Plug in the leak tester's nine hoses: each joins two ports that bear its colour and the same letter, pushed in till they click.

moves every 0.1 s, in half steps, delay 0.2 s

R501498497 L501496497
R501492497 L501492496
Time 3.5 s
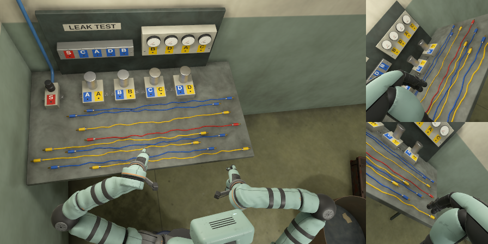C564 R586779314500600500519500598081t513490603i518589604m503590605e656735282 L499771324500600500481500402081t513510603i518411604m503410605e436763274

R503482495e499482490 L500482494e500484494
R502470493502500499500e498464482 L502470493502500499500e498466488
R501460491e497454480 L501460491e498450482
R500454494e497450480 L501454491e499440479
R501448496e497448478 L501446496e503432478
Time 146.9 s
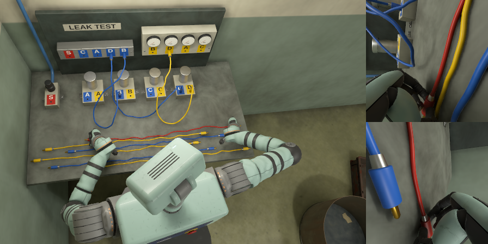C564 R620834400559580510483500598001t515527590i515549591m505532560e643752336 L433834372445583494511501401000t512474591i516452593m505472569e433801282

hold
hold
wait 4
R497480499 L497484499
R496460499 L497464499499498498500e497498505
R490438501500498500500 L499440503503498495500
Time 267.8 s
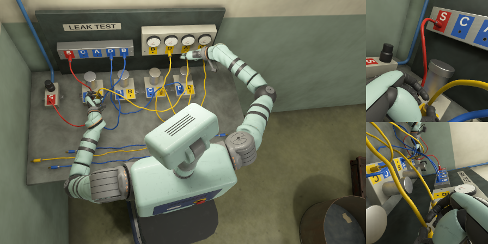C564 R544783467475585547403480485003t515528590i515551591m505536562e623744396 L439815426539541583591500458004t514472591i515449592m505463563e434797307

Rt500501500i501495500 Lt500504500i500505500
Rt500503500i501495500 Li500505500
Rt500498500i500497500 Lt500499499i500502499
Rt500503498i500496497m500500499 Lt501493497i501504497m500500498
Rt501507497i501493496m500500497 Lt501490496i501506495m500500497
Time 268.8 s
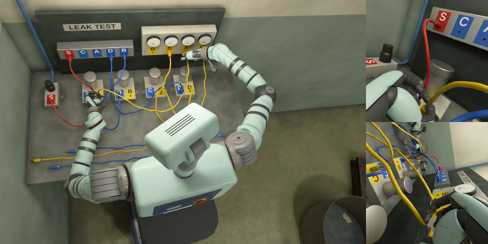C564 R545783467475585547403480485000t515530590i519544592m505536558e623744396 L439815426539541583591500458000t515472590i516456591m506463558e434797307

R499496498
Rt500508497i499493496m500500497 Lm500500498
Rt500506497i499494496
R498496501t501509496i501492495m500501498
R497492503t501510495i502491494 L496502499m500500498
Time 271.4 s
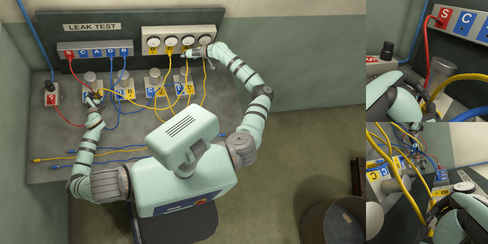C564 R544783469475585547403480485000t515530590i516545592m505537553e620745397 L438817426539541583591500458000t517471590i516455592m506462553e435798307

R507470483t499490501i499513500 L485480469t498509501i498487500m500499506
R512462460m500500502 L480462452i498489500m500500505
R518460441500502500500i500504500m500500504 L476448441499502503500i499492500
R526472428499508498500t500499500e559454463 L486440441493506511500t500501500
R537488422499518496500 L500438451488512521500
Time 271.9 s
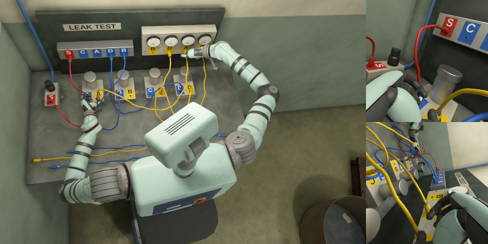C564 R547776462476585548403480485015t514520591i515559592m505536560e629739393 L434811417539542582590500457015t514479591i514440591m506463562e427794298

R543504433499526496500 L511448465486516526500i500499500e442444490
R545514447499530496500 L519458475484516529500i500501500e448446503
R545520451496532495500 L520462478482516529500
R543522452496532495500 L520462478482518529500i500503500
R545518451499534496500 L522460478482518529500
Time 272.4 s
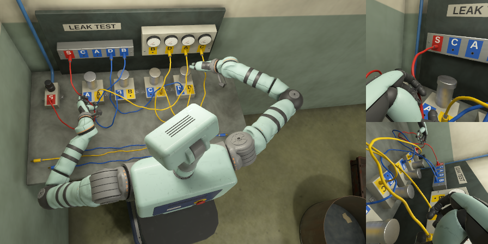C564 R559778445491586551402484510015t514520591i515559592m505536562e643726381 L437798407536561570582514445016t514480591i514439591m506464563e413781295

R545516451499534496500 L522460478482516529500i500502500
R543518454499534496500 L522460478482516529500
R545520457498534494500 L522462478482516529500i500501500
R544522462498534494500 L522464478482516527500
R541522465499534496500 L523464480482516527500e479456532
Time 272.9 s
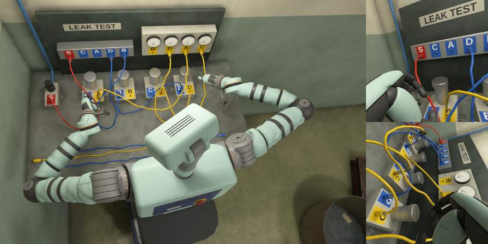C564 R570783434509586550408488537015t514520591i515559592m505536562e649725372 L442790401527579555569524432015t514480591i514441591m506464563e406771298

R542524469499534496500 L521466482482516529500
R543526471498536494500 L521468487482516529500
R542528475498534494500 L522472490482516527500
R542530480500534494500 L522476497482516529500
R540530482498534494500 L520480502482516529500
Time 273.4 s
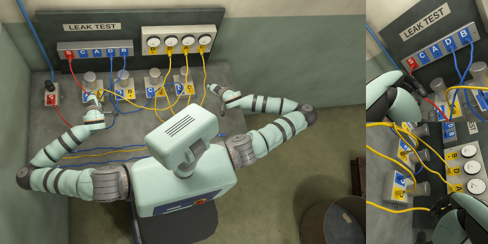C564 R584791425530586542426493567015t514520591i515559592m505536562e653727366 L448781396508593536548528417015t514480591i514442591m506464563e402759310

R539532485498534494500 L519484506482516527500
R539534489498534494500 L518488511482516527500
R540536493498534494500 L518492515482516529500
R539538495500534494500 L517496520482516529500
R540538499500534494500 L515498525482516529500
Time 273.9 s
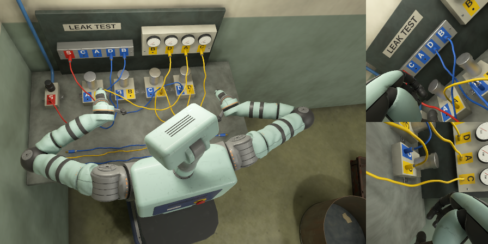C564 R596801421545585528452497587015t514520591i515559592m505536562e652735367 L452778398486597520527523407015t514480591i514442591m506464563e405756325

R538538500498534494500 L515502531484516529500
R538536500498534494500 L515506533484516529500
R538538500501534496500 L513508533482516529500
R536536500501532496500 L513508533482516527500
R534532501499528496500 L513506532485514524500
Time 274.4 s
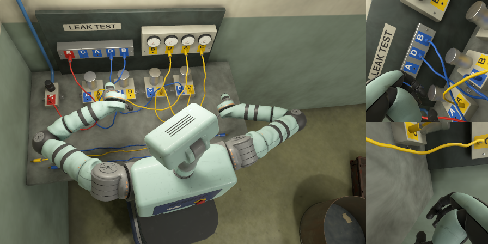C564 R607813421556582511482499598015t514520591i515559592m505536562e650745369 L456780407461592508507512401015t514480591i514442591m506464563e412754340

R529528499499524496500 L511504526489512523500
R520520497501518496500 L508504518491510518500
R512510498501512496500 L506502511493506511500
R506502498499506498500 L501498504497504505500
hold
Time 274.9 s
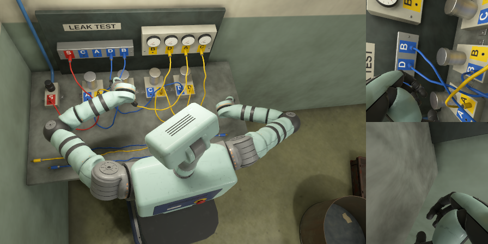C564 R614820421560580498503500600015t514520591i515559592m505536562e648752369 L458781414445583502496500400015t514480591i514442591m506464563e419753349

L499498496
hold
hold
R499498498
B498501501
B490505505
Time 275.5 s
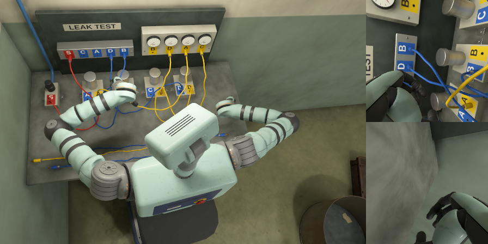C564 R614820421560580498503500600015t514520591i515559592m505536562e648752369 L458781414444583503495500400015t514480591i514442591m506464563e419753349

B478509511
B467514516
B458518521
B450521525
B445523527
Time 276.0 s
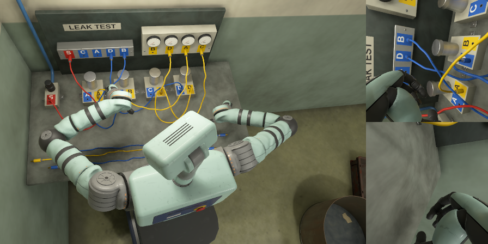C564 R609821413560580500500501600015t514520591i515559592m505536562e645751363 L453782401444583501499500400015t514480591i514442591m506464563e416753336

B442524528
B442524529
B443523528
B447522526
B453520523
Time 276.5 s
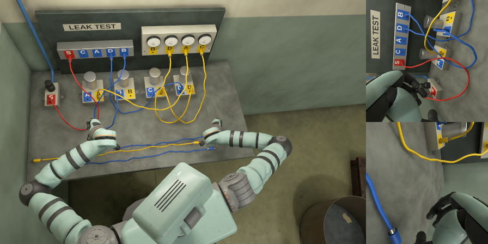C564 R593820387560580506489500599015t514520591i515559592m505536562e635752342 L440781357445583495509500400015t514480591i514442591m506464563e411753292

B462516519
B472512514
L501500508 B483508509
hold
hold
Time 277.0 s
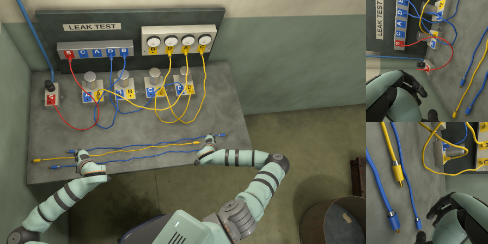C564 R585819367559580511482500598015t514520591i515559592m505536562e629752324 L433781325445583491517501401015t514480591i514442591m506464563e410753255

hold
hold
hold
hold
hold
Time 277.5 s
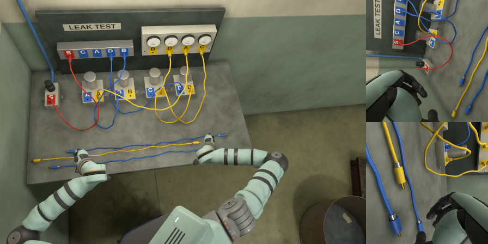C564 R584820368559580511481501598015t514520591i515559592m505536562e629752324 L433781327445583491517500401015t514480591i514442591m506464563e409753255

hold
hold
hold
L489508499
L477520501
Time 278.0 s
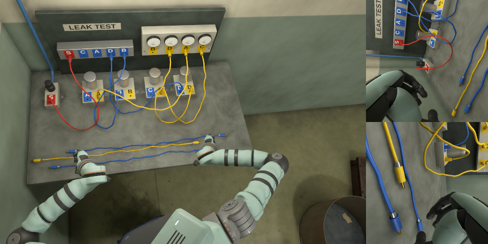C564 R584820368559580511482501598015t514520591i515559592m505536562e629752324 L433781327445583491517500401015t514480591i514442591m506464563e410753255

R499496496 L465532503
R497496497 L454544507
L443556511
L435564514
L432566512
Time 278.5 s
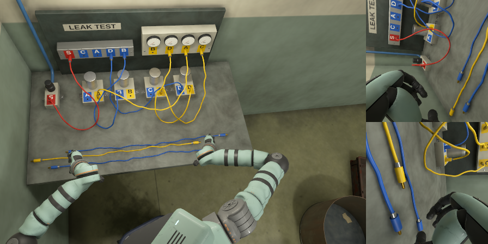C564 R584820368559580511482501598015t514520591i515559592m505536562e629752324 L423792329445583490517500401015t514480591i514442591m506464563e408756249

R497496499 L434564512
L434564512
L434564512
R499498498 L441556512
L453548510e507506508
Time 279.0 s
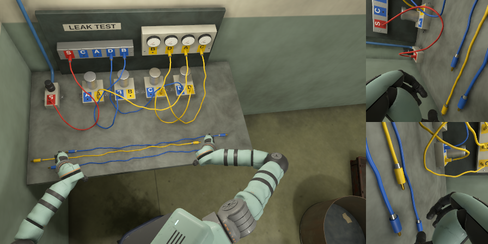C564 R584820368559580511482501598015t514520591i515559592m505536562e628752324 L406809333445583490517500401015t514480591i514442591m506464563e408759246

L465536508
R499496498 L476522504
L489508499
L497500497
hold
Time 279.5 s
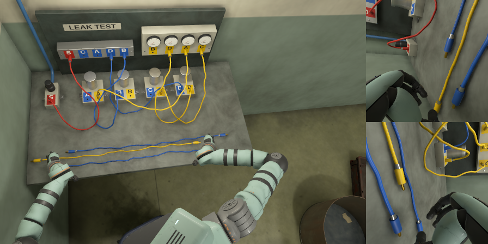C564 R584820368559580511482501598015t514520591i515559592m505536562e628752324 L396820336445583491517500401015t514480591i514442591m506464563e409762247

hold
R501510496 L504510499
R504524492 L508522499499502498500
R506534492503500501500 L510534499
R506538492 L510540499500502500500
R502536493 L506536498
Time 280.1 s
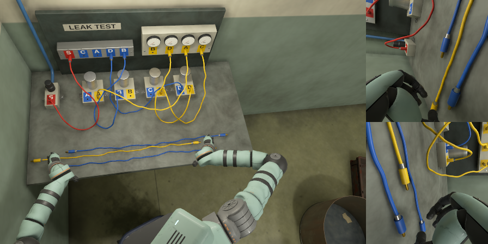C564 R584824367559580511482500598015t514520591i515559592m505536562e628755324 L396824336446583491516500401015t514480591i514442591m506464563e411764247

R501530496 L503530497
R501524497 L501524497
R501516497 L501518497
R499508498 L501508497500502500500
hold
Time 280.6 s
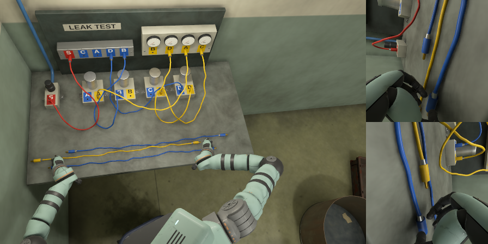C564 R585833367559580511482499598015t514520591i515559592m505536562e626760323 L398833336445583491515500401015t514480591i514442591m506464563e414768248

hold
R501496497t500503500i500497500 L499496498t500498500i500502500
R501496497498502501500t500505500i500495500 L499494498502500499500t501495500i501505500
Ri500495500
Ri500495500 Li500505500
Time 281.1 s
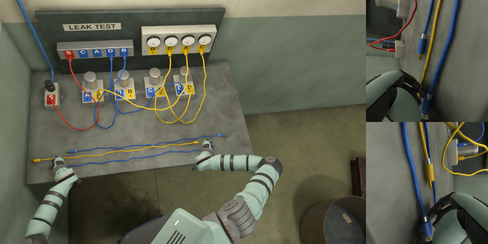C564 R585834367558581511482500598011t514522591i515556592m505536562e626760323 L398834336446583492515500401012t514478591i514444591m506464563e414768248

Ri501495500 Lt500498500i500505500
Rt501502500i501495500
Ri501495500 Lt500498500i501505500
Rt500500499i500498499 L499498498t500497498i501505498m500500499
Rt501509495i502491494m500500498 Lt501488494i502512493m500500498
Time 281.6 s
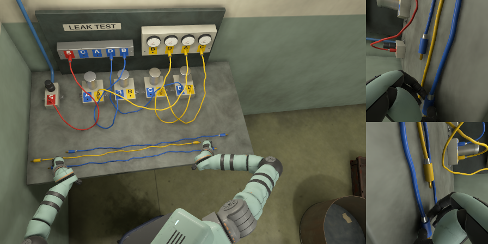C564 R585834367558581510482500598005t515526591i515550592m505536562e626760323 L398834336446584492515500401005t515475591i515450592m506464563e414768248

Rt501517490i503484489m500500497 Lt502481488i504517487m500500497
Rt502517491 Lt502480488i504518486m500500497
Rt501512494i501488493m500500497 Lt503479488i505520486m500500497
Rt501507497i501492495m500500497 Lm500500497
Rt501507497
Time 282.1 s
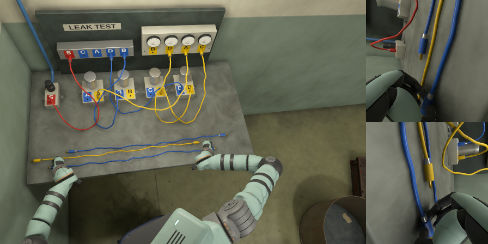C564 R585834367558581510482500598003t514527589i516549591m505536560e626760323 L398834336446584492515500401003t515472589i515451591m506464559e414768248

Rt502507497m500500497 Li505520485m500500497
hold
Ri501492496m500500498
Rm500500498 Lm500500498
hold
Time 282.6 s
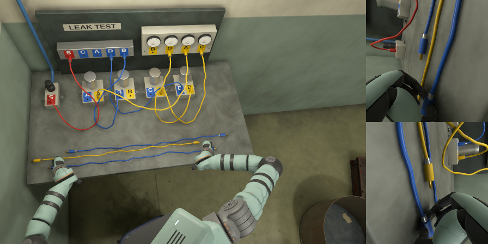C564 R585834367558581510482500598003t515527589i516549591m506537555e626760323 L398834336446584492515500401003t515472590i515451592m506463555e414768248

Lm499503505
Rm500501499
Lm499503505
Lm500503505
Lm500503505
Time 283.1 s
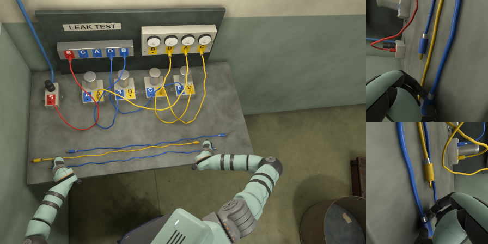C564 R585834367558581510482500598004t515527589i516549591m506537553e626760323 L398834336446584492515500401001t515472590i515451592m505467559e414768248

Lm500503505
Lm500502505
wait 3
Ri501492495m499497505
hold
Rm499497505
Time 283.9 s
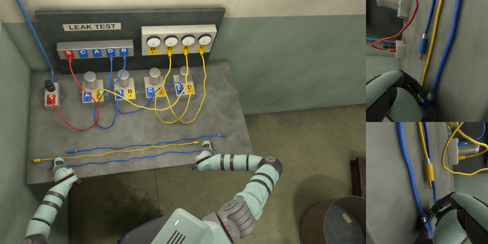C564 R585834366558581510482500598004t515527589i516549591m506538553e626760323 L398834336446584492515500401000t515472590i515451592m505471567e414768248

Rm500497505
Rm500497504
Rm500497504
Rm500497505
hold
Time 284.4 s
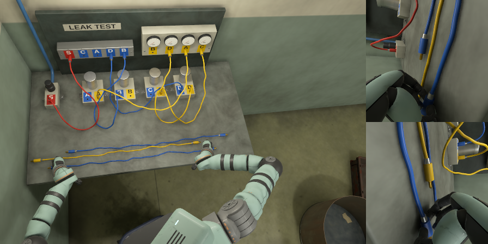C564 R585834367558581510482500598001t515527589i517549591m505532561e626760323 L398834336446584492515500401000t515472590i515451592m505471567e414768248

hold
R499482498 L499480498
R499464498 L501458497
R495446497500498500500 L506438498503498497500e479472494
R487434498500494500500e506462511 L509426501508494493500e478468493
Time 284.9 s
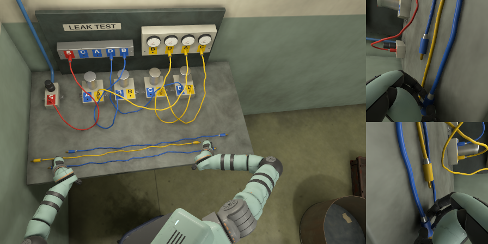C564 R585832367558581510482500598000t515527589i517549591m505529566e627758323 L398831336446584492515500401000t515472590i515451592m505471567e412767247

R463434502501484502500 L516442505514490485500
R441440505501476504500 L524466509518486477500
R426456506499472504500 L529484509521484474500
R418468507499468504500 L529490511523484473500
R417474505502466506500 L529494509521484474500
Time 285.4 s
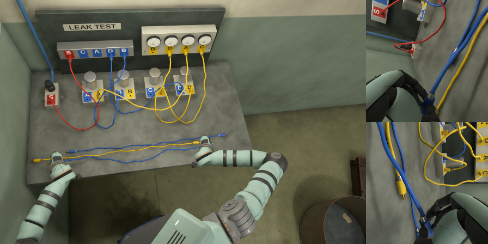C564 R577817367556581517471500596000t515527589i517549591m505529566e627752325 L402819337455589497522507403000t515472590i515451592m505471567e409763245

R417474505500468506500 L529494509521484474500
R417472505500468506500 L530494509523484473500
R420474506500466506500e468498524 L530492509523484475500
R418474507501466508500e469494525 L528494507521484476500
R418472507501468508500 L529494509521486474500
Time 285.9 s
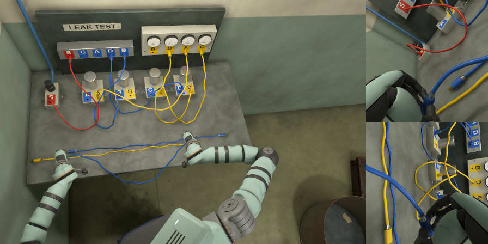C564 R551810370543584533441498581000t515527589i517549591m505529566e618754332 L411817341481597513542520412000t515472590i515451592m505471567e412769243

R418474507500468506500 L530494509523486473500e513522494
R420472508500466506500 L530494509523484475500e515522493
R420472506500466506500 L530494509521484476500
R420474506501466508500 L530496509521484474500
R420474506501466508500 L530494509523484473500
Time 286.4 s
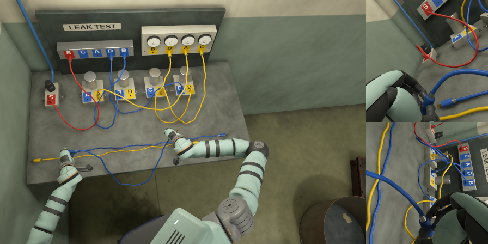C564 R528803373525586544419494559000t515527589i517549591m505529566e608753339 L420816345501595531560525424000t515472590i515451592m505471567e415776241

R420474506500468506500 L530494509523484475500
R420474508500468506500 L530496509521484476500
R418474509501466508500 L530496509521484474500
R418472509501466508500 L530496509523484473500
R420474508500468506500e447480518 L532496508523484475500
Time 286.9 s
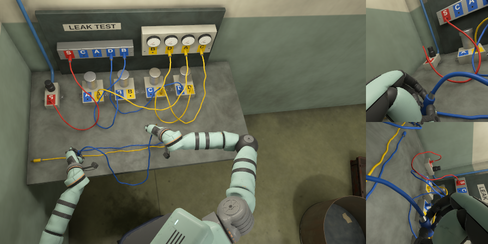C564 R507797375508587549406489534000t515527589i517549591m505529566e599752343 L428815348515586549575522438000t515472590i515451592m505471567e422784239

R420474508500468506500e444474517 L532496508521484476500
R420474508500466506500 L532496508521484474500
R420474508500466506500 L532496508523484473500e544528500
R425476509500468506500 L530496509521484476500
R431476509500472506500 L529498509520486478500
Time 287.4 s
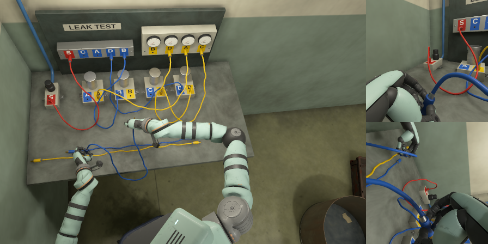C564 R481790378485586548401484500000t515527589i517549591m505529566e581744348 L437814352526566570589512456000t515472590i515451592m505471567e436795238

R441478507500476506500 L526498508516488480500
R457482504501482504500 L520496504514490485500
R473486501501488504500 L515496501509492490500
R486492496501494502500
L502496499502500499500
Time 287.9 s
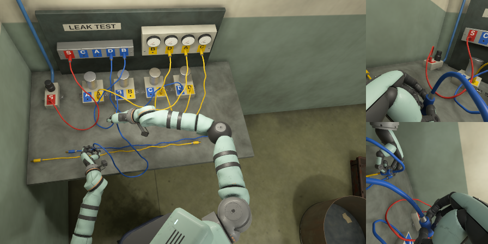C564 R464786381471585543405479478000t515527589i517549591m505529566e568739348 L444814355528549583595501467000t515472590i515451592m505471567e447800238

hold
hold
hold
R501496497
B501500500
